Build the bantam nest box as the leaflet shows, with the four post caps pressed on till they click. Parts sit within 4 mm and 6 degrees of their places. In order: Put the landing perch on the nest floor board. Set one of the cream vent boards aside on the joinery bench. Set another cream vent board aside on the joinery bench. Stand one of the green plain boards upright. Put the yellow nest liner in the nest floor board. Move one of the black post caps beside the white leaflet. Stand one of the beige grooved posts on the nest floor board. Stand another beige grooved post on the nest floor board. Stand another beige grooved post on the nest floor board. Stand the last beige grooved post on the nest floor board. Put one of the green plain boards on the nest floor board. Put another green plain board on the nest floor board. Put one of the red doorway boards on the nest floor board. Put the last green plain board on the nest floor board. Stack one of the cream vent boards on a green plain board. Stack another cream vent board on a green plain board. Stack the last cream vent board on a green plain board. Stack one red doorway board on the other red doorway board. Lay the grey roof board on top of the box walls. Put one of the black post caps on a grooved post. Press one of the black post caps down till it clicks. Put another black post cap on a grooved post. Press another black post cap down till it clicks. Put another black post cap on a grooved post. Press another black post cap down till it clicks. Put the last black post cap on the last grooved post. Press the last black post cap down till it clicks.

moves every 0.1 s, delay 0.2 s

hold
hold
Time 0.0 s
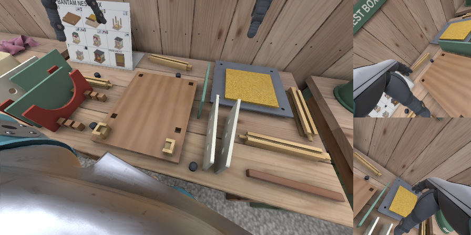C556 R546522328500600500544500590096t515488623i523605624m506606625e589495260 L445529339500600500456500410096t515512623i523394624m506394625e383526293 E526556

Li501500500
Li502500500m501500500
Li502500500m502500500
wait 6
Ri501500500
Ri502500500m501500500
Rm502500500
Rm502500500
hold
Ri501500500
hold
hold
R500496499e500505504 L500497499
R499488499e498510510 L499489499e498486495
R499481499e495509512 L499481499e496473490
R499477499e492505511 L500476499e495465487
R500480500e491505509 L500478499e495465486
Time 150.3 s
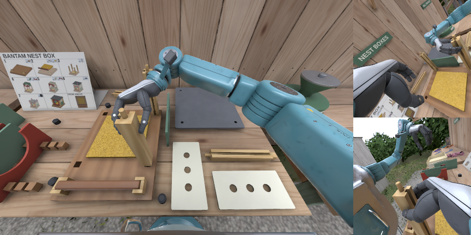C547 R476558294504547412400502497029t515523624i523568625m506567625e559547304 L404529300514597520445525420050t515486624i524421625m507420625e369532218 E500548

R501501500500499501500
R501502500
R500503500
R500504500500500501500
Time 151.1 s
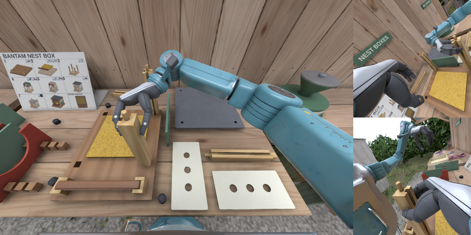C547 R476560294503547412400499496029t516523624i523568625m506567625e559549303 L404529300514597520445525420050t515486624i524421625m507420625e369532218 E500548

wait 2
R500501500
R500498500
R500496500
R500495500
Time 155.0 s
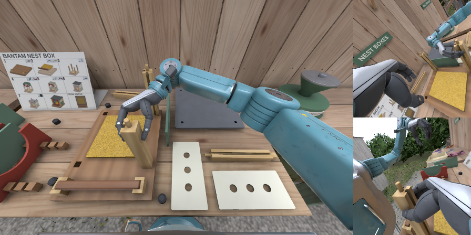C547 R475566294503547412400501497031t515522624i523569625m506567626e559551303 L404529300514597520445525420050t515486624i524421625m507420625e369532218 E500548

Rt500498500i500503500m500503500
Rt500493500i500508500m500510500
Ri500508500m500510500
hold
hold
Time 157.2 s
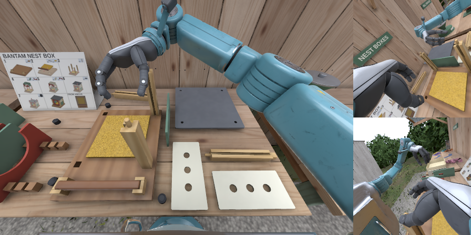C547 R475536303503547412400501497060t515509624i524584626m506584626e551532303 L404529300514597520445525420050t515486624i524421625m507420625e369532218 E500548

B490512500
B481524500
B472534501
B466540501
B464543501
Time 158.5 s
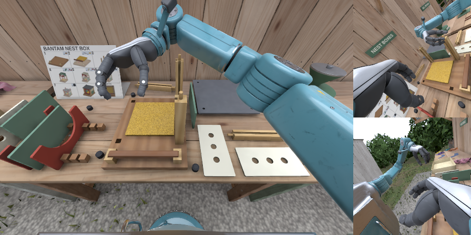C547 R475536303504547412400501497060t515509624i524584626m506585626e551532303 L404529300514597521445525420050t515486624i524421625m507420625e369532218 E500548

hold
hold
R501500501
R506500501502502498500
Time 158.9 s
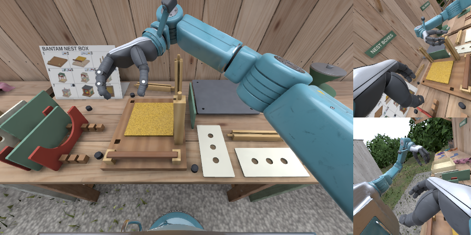C547 R475536303503547412400501497060t515509624i524584626m506585626e551532303 L404529300514597520445525420050t515486624i524421625m507420625e369532218 E500548

R512499502505505495500
R521499504508508492500
R526499505510510490500
R528498506511511490500
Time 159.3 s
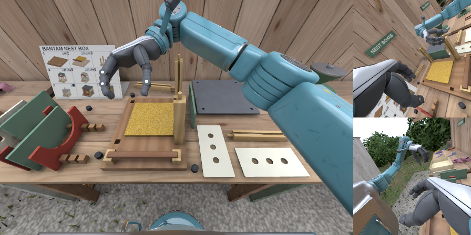C547 R478536303502550413400504500060t515509624i524584626m506585626e555531304 L404529300514597520445525420050t515486624i524421625m507420625e369532218 E500548

R529498506511511489500
R530498506511511489500e536479493
R531498506511511489500e535476490
R533498507512511489500
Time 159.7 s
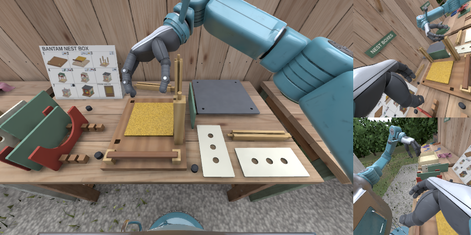C547 R489536306498563422403518517060t515509624i524584626m506585626e570525303 L404529300514597520445525420050t515486624i524421625m507420625e369532218 E500548

R534498507512511489500
R535499507511510489500
R536499507511510488500
R538499508511511488500
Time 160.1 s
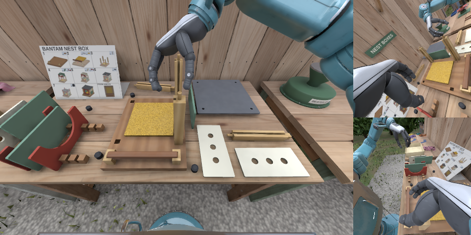C547 R502536309497575434411528536060t515509624i524584626m506585626e585516299 L404529300514597521445525420050t515486624i524421625m507420625e369532218 E500548

R539499508511511489500
R540499508511511489500e526485480
R541499508511511488500
R541499508512511488500
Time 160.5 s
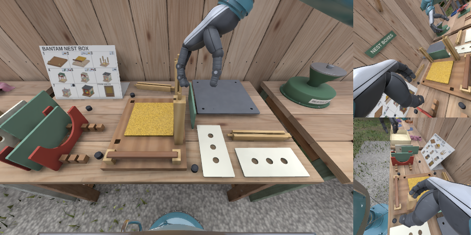C547 R518536313501585447424534554060t515509624i524584626m506585626e596511292 L404529300514597520445525420050t515486624i524421625m507420625e369532218 E500548

R541500509512510489500
R541504509511510489500
R540509508511511489500
R539514508511511488500
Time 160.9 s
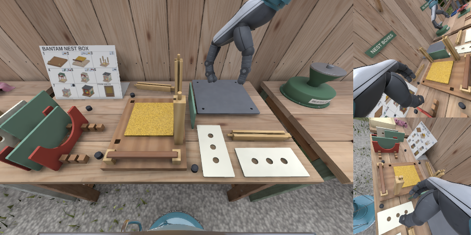C547 R536536317508592462439535571060t515509624i524584626m506585626e606507284 L404529300514597520445525420050t515486624i524421625m507420625e369532218 E500548

R537520508511511488500e519503483
R535529507511511489500e519507484
R533536506511511489500e518511486
R530543506511510489500
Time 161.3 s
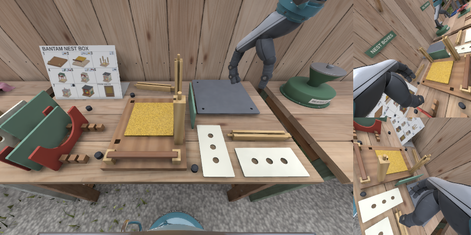C547 R553542321518595475458531585060t515509624i524584626m506585626e615508277 L404529300514597520445525420050t515486624i524421625m507420625e369532218 E500548

R526547506510509490500
R523550505509508491500
R521551504508508491500
R520551504508508492500
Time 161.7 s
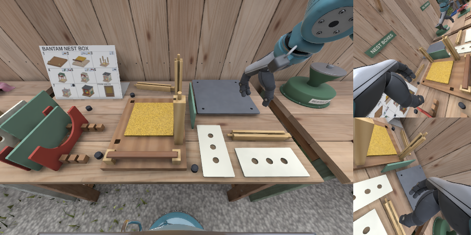C547 R566559324529595486475522594060t515509624i524584626m506585626e621514272 L404529300514597520445525420050t515486624i524421625m507420625e369532218 E500548

R519551504509508492500e504519503
R519551504509508492500e500518505
R519550504508507492500
R519548504507507493500
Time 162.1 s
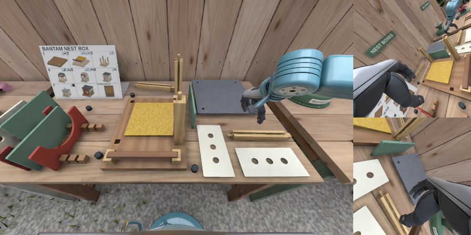C547 R575580326539592493489512599060t515509624i524584626m506585626e624523273 L404529300514597520445525420050t515486624i524421625m507420625e369532218 E500548

R518545504506506494500
R516536502505504496500
R512526501503502497500
R507513500
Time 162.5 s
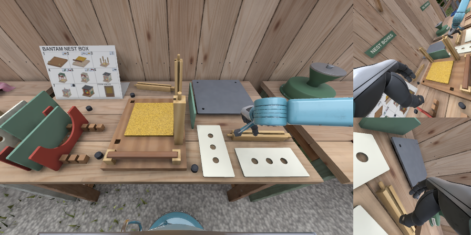C547 R583601328548588497500503600060t515509624i524584626m506585626e623532276 L404529300514597520445525420050t515486624i524421625m507420625e369532218 E500548

hold
hold
hold
hold
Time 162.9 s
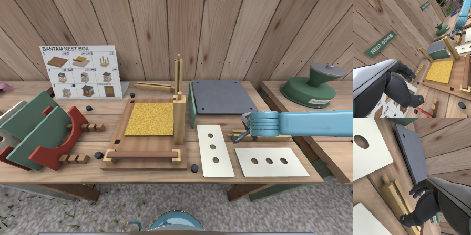C547 R586608328550586499502500600060t515509624i524584626m506585626e623536276 L404529300514597520445525420050t515486624i524421625m507420625e369532218 E500548

R500500501
Re500496501
R500500501
R500499501
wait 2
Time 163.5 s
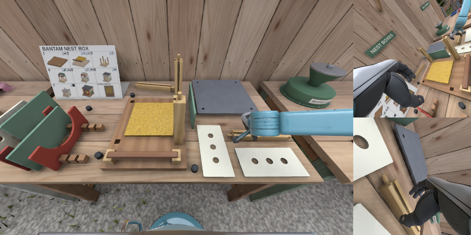C547 R586607329550587499502500600060t515509624i524584626m506585626e623535276 L404529300514597520445525420050t515486624i524421625m507420625e369532218 E500548

hold
R503506500
R506512499
R509515499
R509515499
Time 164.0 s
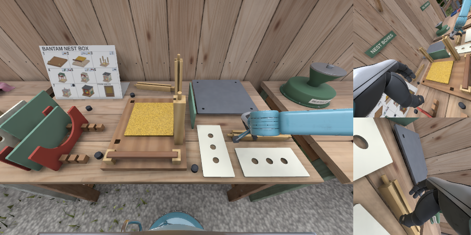C547 R587608329550586499502500600060t515509624i524584626m506585626e623535276 L404529300514597520445525420050t515486624i524421625m507420625e369532218 E500548

R508514499501500500500
R507512500
R504507500
hold
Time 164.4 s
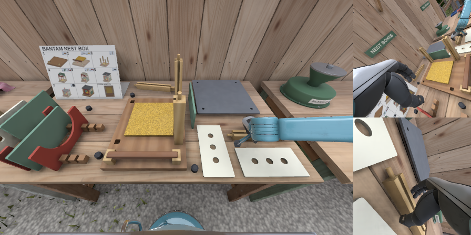C547 R590614328550587499502500600060t515509624i524584626m506585626e624538275 L404529300514597520445525420050t515486624i524421625m507420625e369532218 E500548

hold
Rt500504500i500498500m500497500
Rt500509500i500492500m500491500
Rt500513500i500488500m500488500
Rt500511500i500488500m500487500
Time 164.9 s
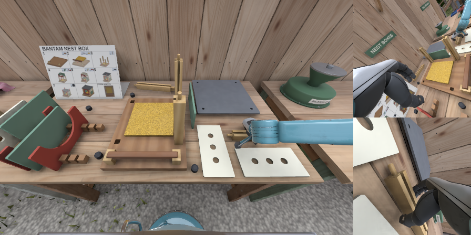C547 R591616328550586500502499600059t515510624i524584626m506584626e625539274 L404529300514597520445525420050t515486624i524421625m507420625e369532218 E500548

Rt500510500i500488500m500489500
Rt500504500i500494500m500494500
Rt501506499i499496499m500495498
Rt503525492i498488496m499488494
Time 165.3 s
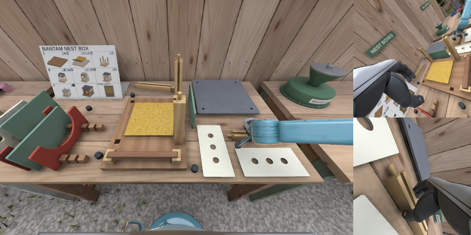C547 R591616328550587500502499600033t515522625i524570626m506570626e625539274 L404529300514597520445525420050t515486624i524421625m507420625e369532218 E500548

Rt505540483i497481493m499481491
Rt505540482i498480493
R500499500t504541482i498478493m499479491
R500494500t504539483
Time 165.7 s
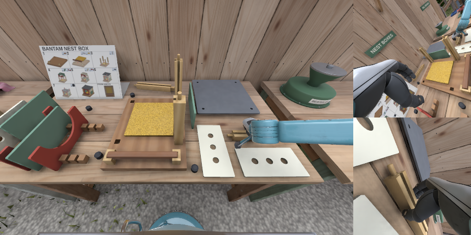C547 R591616328550587500502500600029t515524624i524569625m506568625e625539274 L404529300514597520445525420050t515486624i524421625m507420625e369532218 E500548

R500489500t504537485i497479494m499480492
R500484500t504533487i497481494m499483493
R500481500t503528490i497484495m499486494
R500481500t502524493i498487497m499488496e503489496
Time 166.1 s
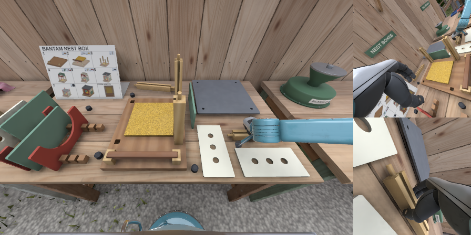C547 R591614328550587500502499600029t515524624i525569625m507568625e625538273 L404529300514597520445525420050t515486624i524421625m507420625e369532218 E500548

R500484500t502521494i499488497m499490496
R500491500t502519495i499489497
Rt502518496m499491497
Rt502522494i498488497m499490496
